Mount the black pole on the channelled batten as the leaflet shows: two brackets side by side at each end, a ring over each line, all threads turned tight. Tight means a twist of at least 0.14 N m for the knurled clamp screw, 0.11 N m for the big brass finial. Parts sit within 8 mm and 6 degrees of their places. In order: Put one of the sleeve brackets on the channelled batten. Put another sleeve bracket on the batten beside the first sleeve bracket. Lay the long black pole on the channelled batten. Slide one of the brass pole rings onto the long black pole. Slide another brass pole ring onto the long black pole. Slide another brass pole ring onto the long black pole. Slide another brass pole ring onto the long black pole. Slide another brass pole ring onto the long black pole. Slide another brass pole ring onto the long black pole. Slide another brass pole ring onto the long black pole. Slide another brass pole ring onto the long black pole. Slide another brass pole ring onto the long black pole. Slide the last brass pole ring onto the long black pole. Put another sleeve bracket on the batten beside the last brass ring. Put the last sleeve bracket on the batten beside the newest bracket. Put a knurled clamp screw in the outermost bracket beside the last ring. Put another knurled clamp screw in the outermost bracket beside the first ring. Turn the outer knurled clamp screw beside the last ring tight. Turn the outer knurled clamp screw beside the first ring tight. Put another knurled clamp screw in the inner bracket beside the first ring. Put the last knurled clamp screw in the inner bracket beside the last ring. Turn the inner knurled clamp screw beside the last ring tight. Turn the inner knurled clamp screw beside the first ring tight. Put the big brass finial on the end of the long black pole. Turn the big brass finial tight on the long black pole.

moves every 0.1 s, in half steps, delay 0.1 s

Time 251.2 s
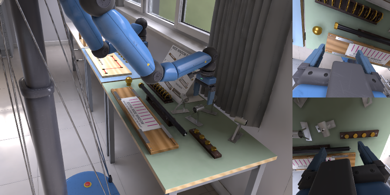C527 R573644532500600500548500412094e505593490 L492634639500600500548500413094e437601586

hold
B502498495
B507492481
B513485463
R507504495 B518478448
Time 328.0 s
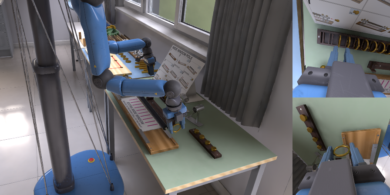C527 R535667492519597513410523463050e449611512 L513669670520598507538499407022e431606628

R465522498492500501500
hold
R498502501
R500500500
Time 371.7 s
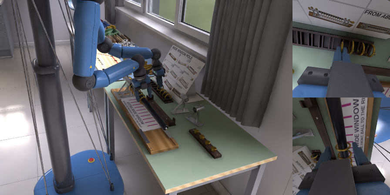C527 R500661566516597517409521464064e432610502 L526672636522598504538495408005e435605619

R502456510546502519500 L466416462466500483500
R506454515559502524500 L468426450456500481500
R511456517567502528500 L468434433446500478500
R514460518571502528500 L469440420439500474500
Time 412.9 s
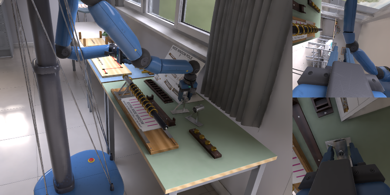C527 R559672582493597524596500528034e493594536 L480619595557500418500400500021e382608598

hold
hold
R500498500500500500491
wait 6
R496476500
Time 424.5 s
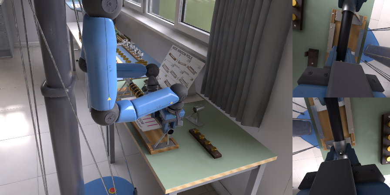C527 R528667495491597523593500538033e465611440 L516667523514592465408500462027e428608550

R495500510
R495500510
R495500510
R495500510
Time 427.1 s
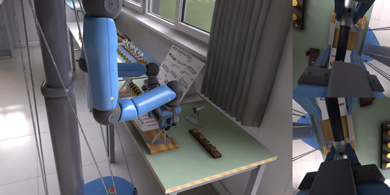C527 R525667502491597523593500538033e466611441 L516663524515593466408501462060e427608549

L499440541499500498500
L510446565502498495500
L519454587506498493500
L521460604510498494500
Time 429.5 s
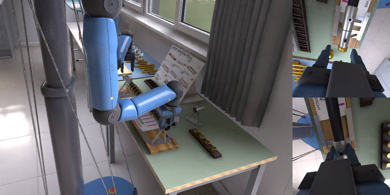C527 R525667502491597523593500538033e466611441 L469653639502600500408501462060e456610562

L494502507
L498500501501500502500
L500500500
L502504499
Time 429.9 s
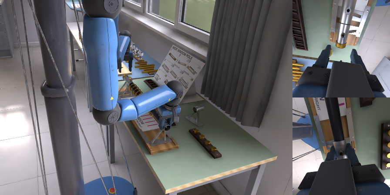C527 R525667501491597523593500538033e466611441 L467654640500600500408500462060e456610563

L501520502
L501538504
L501546504
L501546502
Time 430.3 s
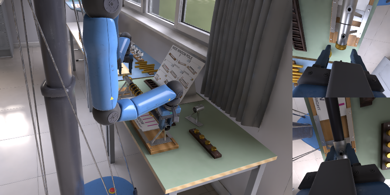C527 R525667501491597523593500538033e466611441 L468659641500600500408500462060e456610562

L501540502
L500532500
L500518500
hold
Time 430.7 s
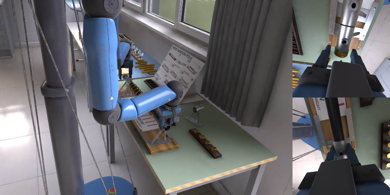C527 R525667501491597523593500538033e466611441 L468668641500600500408500462060e456610562

hold
L500498500501500502469
hold
hold
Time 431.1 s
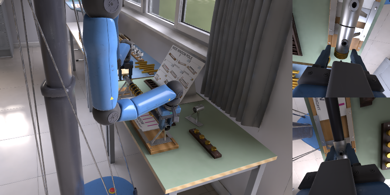C527 R525667501491597523593500538033e466611441 L468668641499600500408499462060e456610562

hold
hold
hold
hold
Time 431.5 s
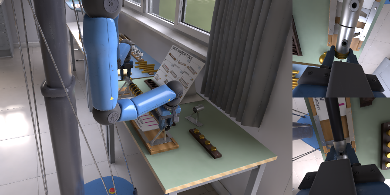C527 R525667501491597523593500538033e466611441 L468668641499600500408499462038e456610562

hold
R495498510502500499500
R491498521
R489498528503500501500
R489498528
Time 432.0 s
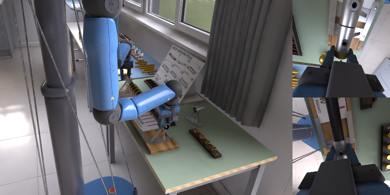C527 R523667505490597524593500538033e467611441 L468668641499600500408499462038e456610562

R489498526503500501500
R489498526
R489498528503500501500
R489498528
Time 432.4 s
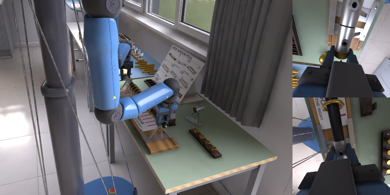C527 R521667511490596525592500538033e468611442 L468668641499600501408499462038e456610562

R490498525503500501500
R490498525
R489498526503500501500
R489498526
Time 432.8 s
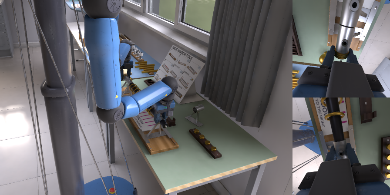C527 R519667516489596526592500538033e469611444 L468668641499600500408499462038e456610562

R492498523503500501500
R493498520
R494498517503500501500
R493498516
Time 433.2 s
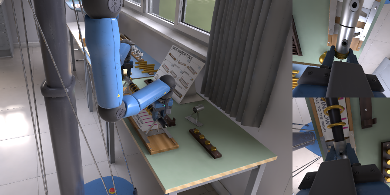C527 R517667520489596526592500538033e470611446 L468668641499600500408499462038e456610562

hold
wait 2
R498500501502500499527
hold
hold
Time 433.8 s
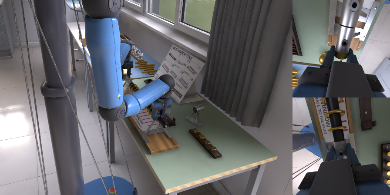C527 R517667522489596527592500538033e470611446 L468668641499600500408499462038e456610562

hold
hold
hold
hold
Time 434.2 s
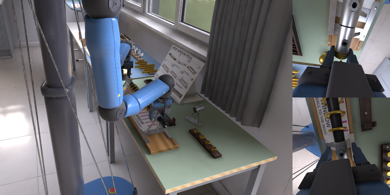C527 R516667522489596527592499538060e470611446 L468668641499600500408499462038e456610562

hold
R502488495
R505464490
R510446487500502500500
R517440489500508500500
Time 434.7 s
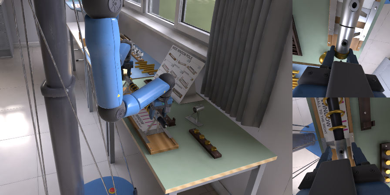C527 R517662520489596528593499538060e470611445 L468668641499600500408499462038e456610562

R530446499500518500510
R546458512499530498500
R562470527500542496500
R577480539502554495500
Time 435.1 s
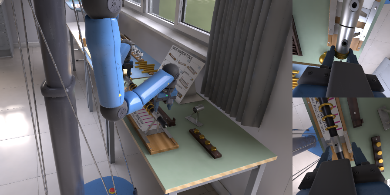C527 R525651521495596529598498521062e474611449 L468668641499600500408499462038e456610562

R584488545504560494500
R585498549509562495500
R583506549510562494500
R581512548512562493500
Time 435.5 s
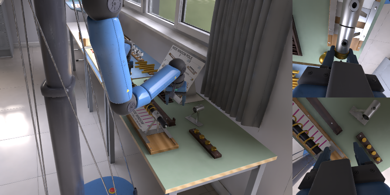C527 R544650531513594531597495476070e482608458 L468668641499600500408499462038e456610562

R577516550514560492500
R574518548515558494500
R568518542515554494500
R556518534515546494500
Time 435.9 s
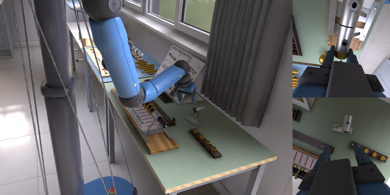C527 R560653542531590531576496436070e489605466 L468668641499600500408499462038e456610562

R542516527513534495500
R529510519509522496500
R515504511506514498500
hold
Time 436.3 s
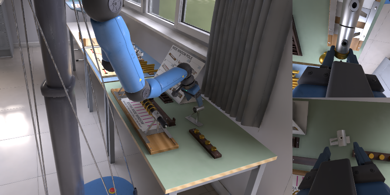C527 R569656547540587530559500419070e492602470 L468668641499600500408499462038e456610562

hold
hold
hold
R510522505498500501500
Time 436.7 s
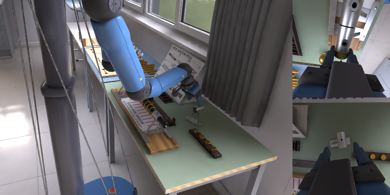C527 R569656548541586529558500419070e492602470 L468668641499600500408499462038e456610562

R521542509
R524548512
R522546513
R520540512
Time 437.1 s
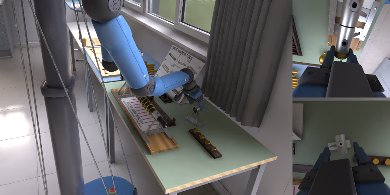C527 R574666550541587529558500419070e498598475 L468668641499600500408499462038e456610562

R514530509
R507516506
hold
hold
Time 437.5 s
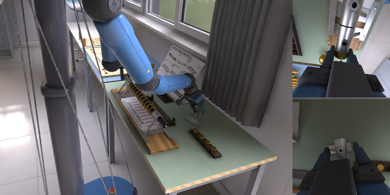C527 R576671552541587529558500419070e501596478 L468668641499600500408499462038e456610562

R499500498500500500460
R499500498500500500460
R500500500500500500460
hold
R500498500500500500470
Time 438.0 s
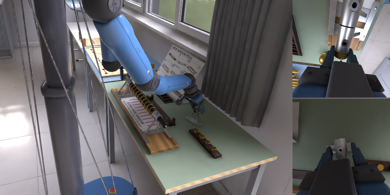C527 R576671552541587529558500419042e500596478 L468668641499600500408499462038e456610562

hold
hold
hold
hold
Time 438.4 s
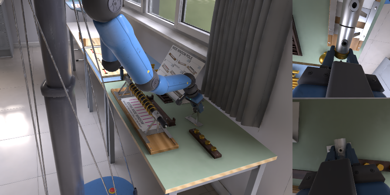C527 R576671551541587529558500419033e500596478 L468668641499600500408499462038e456610562

R500500500500500500490
hold
hold
R499476496
R496452489500496500500
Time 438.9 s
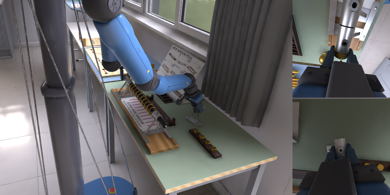C527 R576670551541587529558500419033e500596478 L468668641499600500408499462038e456610562

R488438468498484501500
R475438441498474501500
R469444420498466501500
R467454408496460500500
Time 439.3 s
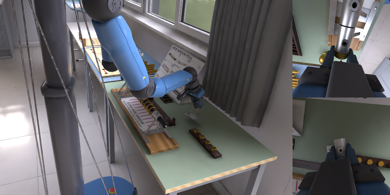C527 R572657542536587533569499428033e492604465 L468668641499600500408499462038e456610562

R464466402496454500500
R461476399496450500500
R454488398496446500500
R446498399496444500500
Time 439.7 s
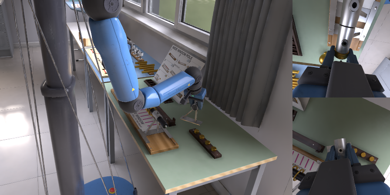C527 R564650521523589540590497456033e483609452 L468668641499600500408499462038e456610562

R437510404498444501500
R431520411499442503500
R423530418501440504500
R420536426503442503500
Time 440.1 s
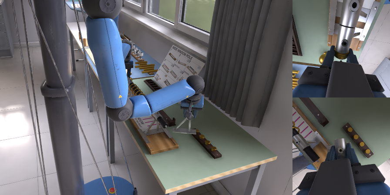C527 R550653500503589545600498498033e473611443 L468668641499600500408499462038e456610562

R423538440504450505500
R433536453504458505500
R449528468503470503500
R466518479503480503500
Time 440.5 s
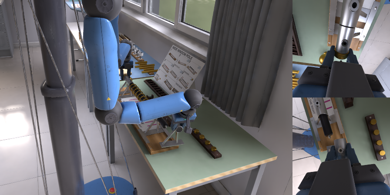C527 R535661488485588546595500532033e466611441 L468668641499600500408499462038e456610562

R483508489503490501500
hold
hold
hold
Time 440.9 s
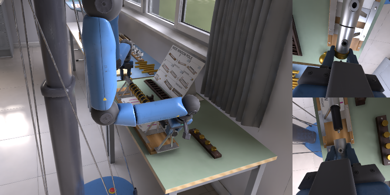C527 R531663486481587546592499539033e465611440 L468668641499600500408499462038e456610562

R496506512
R490512523
R489514521
R493514516
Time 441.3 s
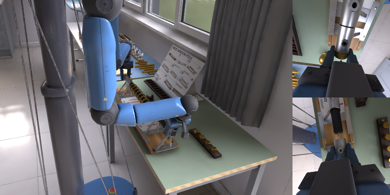C527 R530665490481587546592499539033e464611440 L468668641499600500408499462038e456610562

R493508516
R492500518
R489500521
R490502523501500502500
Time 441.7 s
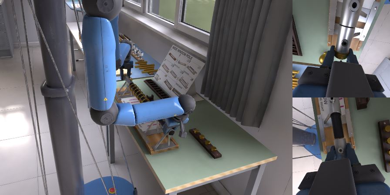C527 R528666494481587546592500538033e464611440 L468668641499600500408499462038e456610562

R490502523
R490500523
R490500523
R489500526
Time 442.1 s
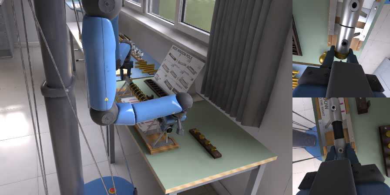C527 R526666499481587546592500538033e464611440 L468668641499600500408499462038e456610562

R488500530501500502500
R487500533503500503500
R487500528
R492500523
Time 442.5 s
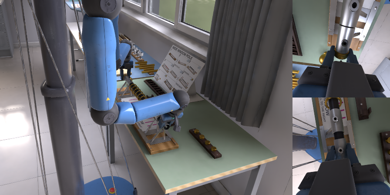C527 R524666505480586547592500538033e465611440 L468668641499600500408499462038e456610562

R494500517
R495500515503500501500
R495500508
hold
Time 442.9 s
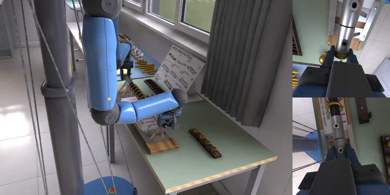C527 R522666508480586548592500538033e465611440 L468668641499600500408499462038e456610562

hold
R500498500500500500500
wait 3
R500500500500500500527 L500500500499500498517
hold
hold
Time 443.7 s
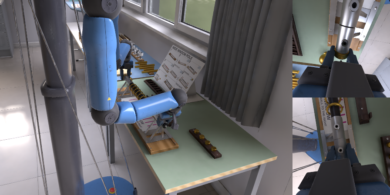C527 R522666508480586548592500538033e465611440 L468668641500600500408500462039e456610562

hold
hold
hold
R499498498 L500498500
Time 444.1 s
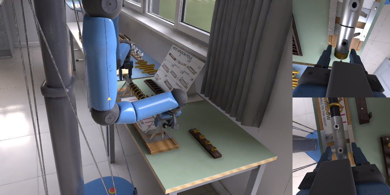C527 R522666508480586548592500538060e465611440 L468668641500600500408500462055e456610562

R503484490 L500478500
R509464479 L500452500
R517452472498502501500 L506438493
R526452467496504501482 L514438486500500500487
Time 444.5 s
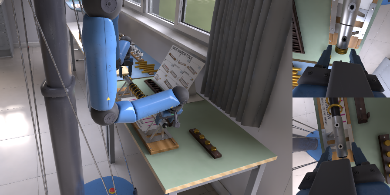C527 R524660504480586547593501538060e465611440 L468659641500600500408500462055e456610562

R550466463490510502500 L533450468502500499500
R576486464479518502500 L554462445504500499500
R593506464473526502500 L572474425503500497500
R603522467470532501500 L579484416501498497500
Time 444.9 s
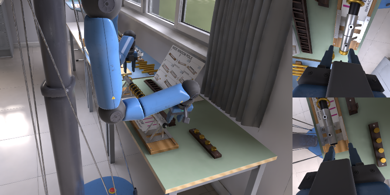C527 R539656496485591538597506525042e475611444 L479650630501600503408502462042e455611554

R606532470470534501500 L579494411501496497500
R605538472470534499500 L578500412501496497500
R603542477469534497500 L577506410499494496500
R602546480471536496500 L576512408499492496500
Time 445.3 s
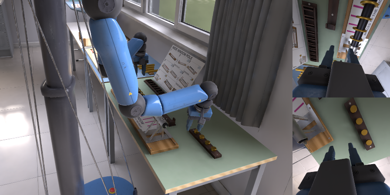C527 R562664490492598519600509498042e492607451 L496650610502600504409503459042e451611544

R597546484474534493500 L576516408499492498500
R587542486476532492500 L576518408499492498500
R567534491480524493500 L574520409497492499500
R545524495487516494500 L572524408497490499500
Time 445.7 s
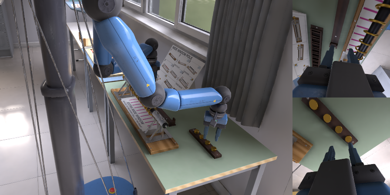C527 R582674487499600501596502473042e509599457 L515654588502600504412504453042e447611543

R523512498492508497500 L574526409497490499500
L574526407497490499500
R500500500 L574526409497490499500
L574530409497488499500
